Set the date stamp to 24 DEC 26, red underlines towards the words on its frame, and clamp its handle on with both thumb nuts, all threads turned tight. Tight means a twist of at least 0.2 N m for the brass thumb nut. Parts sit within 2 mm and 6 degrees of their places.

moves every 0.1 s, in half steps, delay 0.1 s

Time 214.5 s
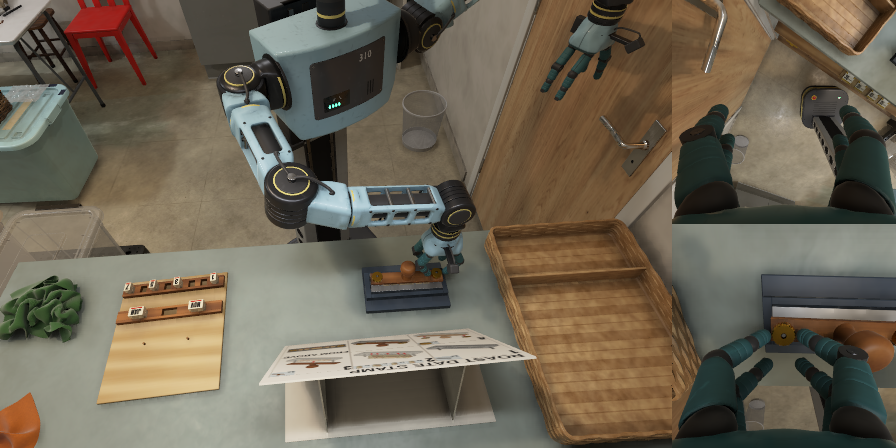C552 R548696368501600500401501483026t518479631i519521631m481520631r481479631e472626362 L626629445500600500417500444112t519566631i519434631m481434631r481566631e599586516

hold
hold
hold
R496498500500498500500t500505500i500495500m500496500r500504500
R497498499500502500500
R503498501500540500500r500504500
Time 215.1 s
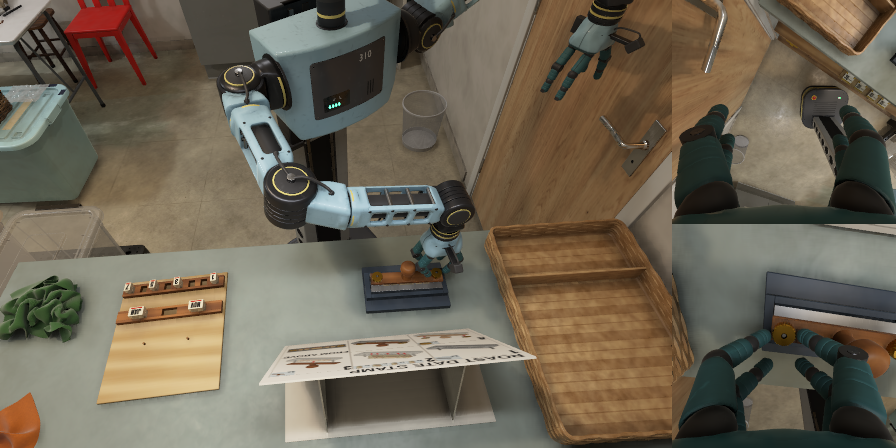C552 R548696368500600500402500479023t518481631i519520631m481519631r481481631e472626362 L626629445500600500417500444112t519566631i519434631m481434631r481566631e599586516

R511498500500588500500t500503498i500496498m500497499r500503499
R517500499500626500500t500506497i500491496m500493497r500507497
R519500494500644500500t501509497i500487495m500490496r500510496
R518498492500650500500
R516498487500654500500i500487495m500494498r500506498
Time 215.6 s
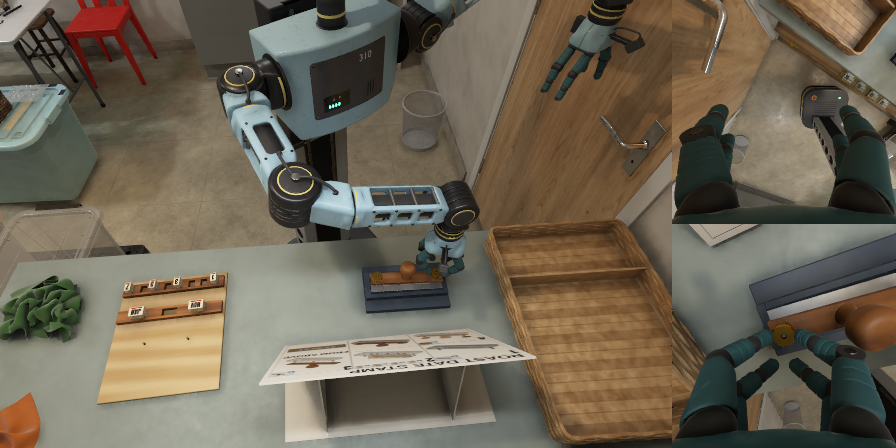C552 R551696367500600501409500542020t518482631i519518631m481510628r481490628e475627364 L626629445500600500417500444112t519566631i519434631m481434631r481566631e599586516

R513498484498654501500
R507498482498654501500i500487496r500501500
R502498480497654499500
R498498479499654498500
R493498479499654498500
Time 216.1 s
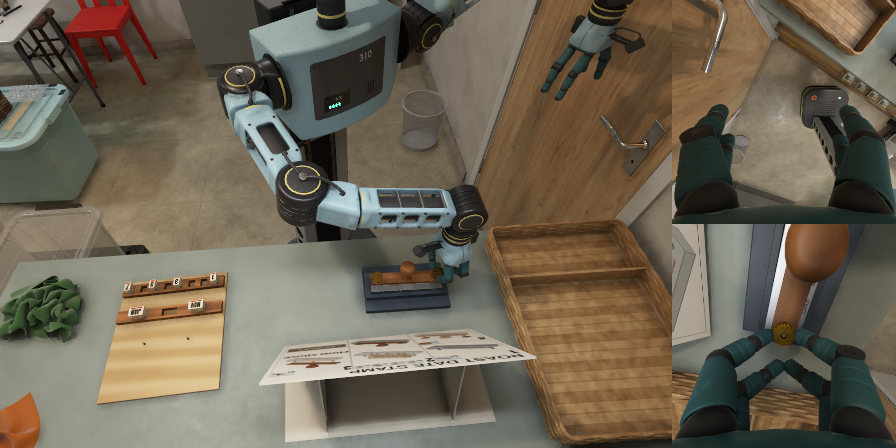C552 R553696364500600500479500598020t519482631i519518631m481507627r481493627e477628365 L626629445500600500417500444112t519566631i519434631m481434631r481566631e599586516

R489498479500654500500e499496498
R485498480500654500500e494498496
R484498483500646500500t500507498i500490497m500499500
R486498489500606500500t500502499i500497499m500499500
Rt500499500i500501500m500501500r500499500
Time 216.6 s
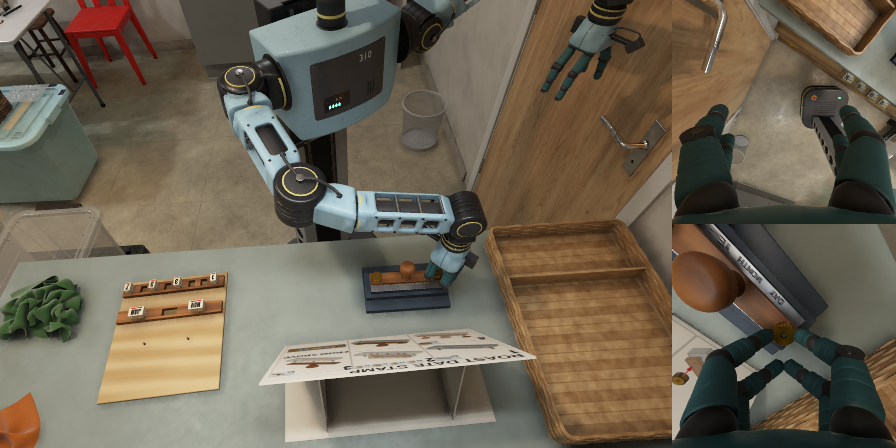C552 R552696360500600500579500561020t519482631i519518631m481507627r481492627e475629364 L626629445500600500417500444112t519566631i519434631m481434631r481566631e599586516

Rt500497500i500503500m500503500r500497500
R498498501500498500500t500495500i500505500m500505500r500495500
R502498506500454500500
R507498512500408500500t500498500i500502500m500508502r500493502
R509498516500374500500m500509503r500491503
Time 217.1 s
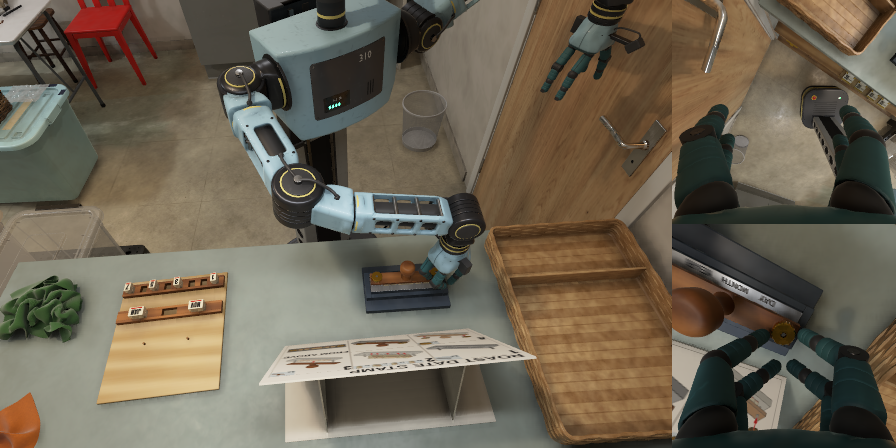C552 R551696359500600500582500557031t519477631i519523631m481511627r481488627e476629365 L626629445500600500417500444112t519566631i519434631m481434631r481566631e599586516

R509500520500358500500m500509503r500491503
R507500521500352500500m500507502
R503500523500350500500r500496501
R497498523500348500500
R492498523500348500500
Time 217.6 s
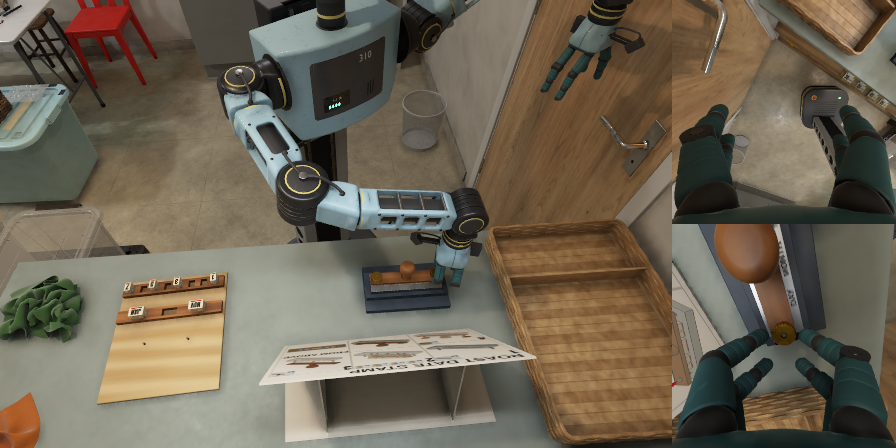C552 R553696363500600500502500600031t519477631i519523631m481522631r481478631e478628365 L626629445500600500417500444112t519566631i519434631m481434631r481566631e599586516

R487498521502350499500
R485498520502350499500t500501500i500499500
R481500517500350500500t500504499i500493498m500494499r500506499
R477500512500350500500t500501500i500499500m500500501r500500501
R475500509500350500500t500503499i500495499m500495499r500505499
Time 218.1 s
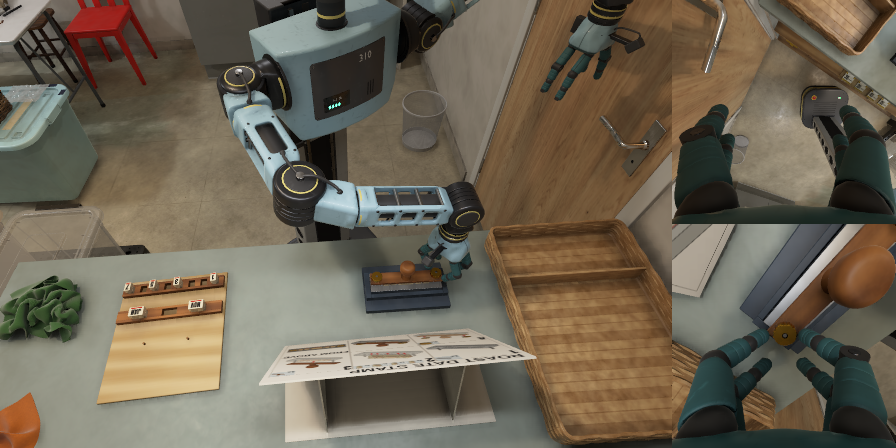C552 R552696367500600500422500562028t519478631i519522631m481521631r481479631e476627364 L626629445500600500417500444112t519566631i519434631m481434631r481566631e599586516

R476498504500356500500t500505499i500492498m500493498r500507498
R481498502502390499500t500507498i500488496m500489496r500511496
R489498500502440499500t500506498i500489496m500491497r500509497
R500500500500514500500
R511500500500578500500t500507498i500488496m500495499r500505499
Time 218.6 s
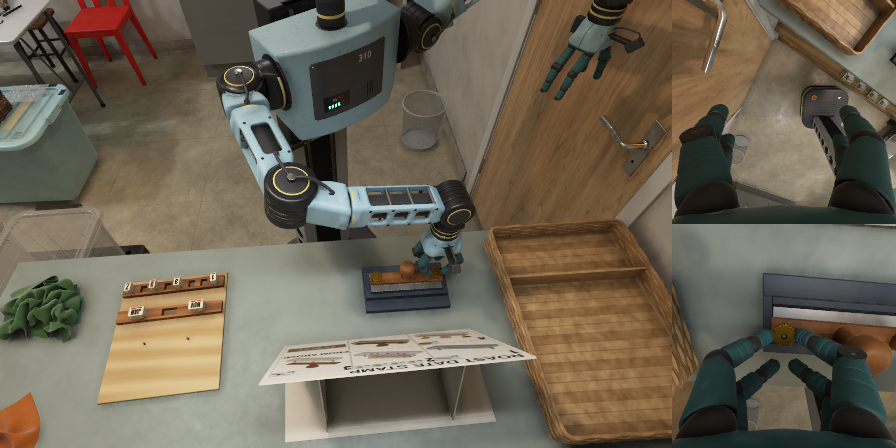C552 R548696368500600501402500482020t519482630i519518630m481510628r481490628e473626363 L626629445500600500417500444112t519566631i519434631m481434631r481566631e599586516

R517498499500624500500
R520498496500644500500i500487496
R518500490500652500500
R516500487500652500500
R513500484499654498500
